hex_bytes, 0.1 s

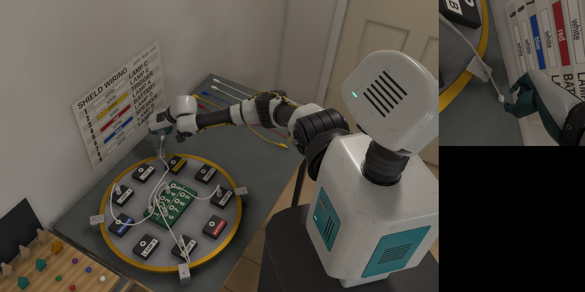R -217 1091 1109, 0 91 42, -100 1 -2, 13, tips 15 27 124, 15 67 125, 6 44 74, -10 40 66, -22 39 59. Base. Camera 1142, 0 72 69, 100 0 0

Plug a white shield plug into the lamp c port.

7FA80182F7FA86F7F8DCC800800800800800800800800800800800800800800800800800800
